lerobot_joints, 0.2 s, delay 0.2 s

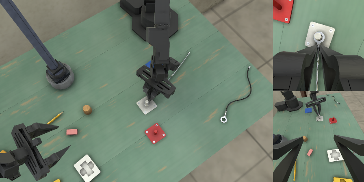R joints 42 -14 124 55 42 107, 275 -132 210, 7 79 -61, 99 -13 -5, 66. L joints 43 6 125 12 34 129, 313 201 28, 12 -26 -96, -99 -9 -9, 6. Camera 540 -67 916, -29 25 -92, 68 74 -1
{"right_j1.pos": 41.6, "right_j2.pos": -14.3, "right_j3.pos": 123.5, "right_j4.pos": 54.6, "right_j5.pos": 41.6, "right_j6.pos": 107.2, "right_grip.pos": 100, "left_j1.pos": 43.2, "left_j2.pos": 5.8, "left_j3.pos": 125.5, "left_j4.pos": 11.9, "left_j5.pos": 33.8, "left_j6.pos": 128.8, "left_grip.pos": 9}

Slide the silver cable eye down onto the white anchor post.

{"right_j1.pos": 41.6, "right_j2.pos": -14.3, "right_j3.pos": 123.5, "right_j4.pos": 54.6, "right_j5.pos": 41.6, "right_j6.pos": 107.2, "right_grip.pos": 100, "left_j1.pos": 43.2, "left_j2.pos": 7.2, "left_j3.pos": 126.3, "left_j4.pos": 12.6, "left_j5.pos": 31.4, "left_j6.pos": 128.4, "left_grip.pos": 0}
